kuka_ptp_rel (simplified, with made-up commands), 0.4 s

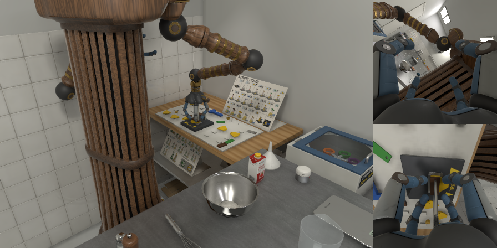R joints 48 69 -126 119 52 -73 -35, 455 -144 935, 0 0 -100, -48 88 0, 59, tips 0 -39 179, 39 0 179, 0 39 179, -39 0 179. L joints -48 -36 51 141 136 -82 130, 258 93 1388, -25 -92 30, 38 19 90, 138, tips 0 79 179, 78 0 179, 0 -79 179, -78 0 179. Torso joints 574. Base. Camera -1034 -995 1714, 76 48 -44, 52 -85 -2

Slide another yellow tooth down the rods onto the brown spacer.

R: PTP_REL {A1 1.91, A2 3.95, A3 4.89, A4 6.61, A5 4.75, A6 -4.27, A7 2.82}
R: GRIP(67.2)
R: SET_thumb({thumb_x 0.0, thumb_y -2.2, thumb_z -0.1})
R: SET_index({index_x 1.5, index_y 0.0, index_z 0.0})
R: SET_middle({middle_x -0.1, middle_y 1.6, middle_z -0.1})
R: SET_ring({ring_x -1.5, ring_y 0.0, ring_z 0.0})
L: GRIP(138.2)
